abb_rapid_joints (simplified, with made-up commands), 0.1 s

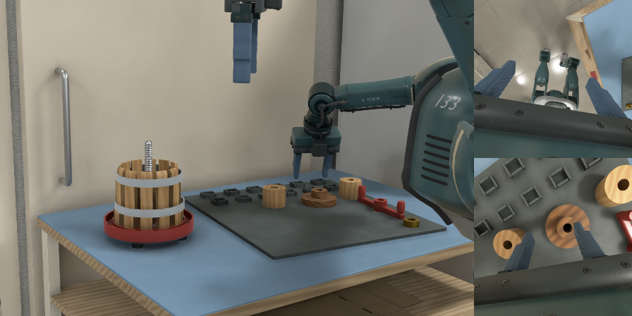R joints 87 107 -95 101 -113 76 75, 291 -656 89, 8 -37 -92, -97 -24 1, 62. L joints 151 25 -119 87 -38 98 -130, 397 125 415, 0 0 -100, 0 -100 0, 110. Torso joints 397. Base. Camera 326 1071 508, 8 -97 -22, -100 -9 2
T_ROB_R: MoveAbsJ [86.7,106.6,-94.9,101.4,-112.7,75.8,74.9], v10, fine, tool0;
T_ROB_R: g_MoveTo 61.6;
T_ROB_L: MoveAbsJ [150.6,25.2,-119.0,86.6,-37.9,97.5,-129.5], v10, fine, tool0;
T_ROB_L: g_MoveTo 110.0;
Set_torso [396.6];
Set_base [0.0,0.0,0.0];

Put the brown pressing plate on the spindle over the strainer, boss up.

T_ROB_R: MoveAbsJ [85.1,109.3,-96.7,102.3,-112.9,72.3,74.3], v300, fine, tool0;
T_ROB_L: MoveAbsJ [150.5,25.1,-119.1,86.5,-38.0,97.5,-129.6], v10, fine, tool0;
